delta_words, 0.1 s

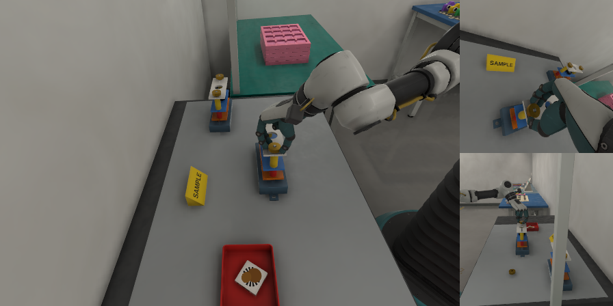R 81 389 446, 0 100 0, -74 0 67, 27, tips 13 25 124, 26 67 125, 5 68 125, -10 43 56, -22 42 51. Base. Camera 538, -5 67 74, 100 7 0

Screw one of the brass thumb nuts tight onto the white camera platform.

R right 0 tipaway 0 open 14t501493500i499508500m501506500r500498506l500498505 B500500500
